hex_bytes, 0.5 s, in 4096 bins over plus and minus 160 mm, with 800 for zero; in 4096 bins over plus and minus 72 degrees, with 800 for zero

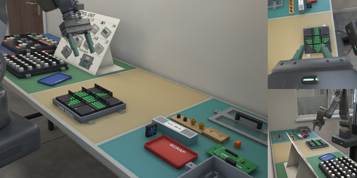R -174 307 1107, 37 85 -37, -75 4 -67, 60. Base. Camera 1327, 2 38 93, 100 -5 0

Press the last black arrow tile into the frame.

7049477347D97FC7EF753800800800
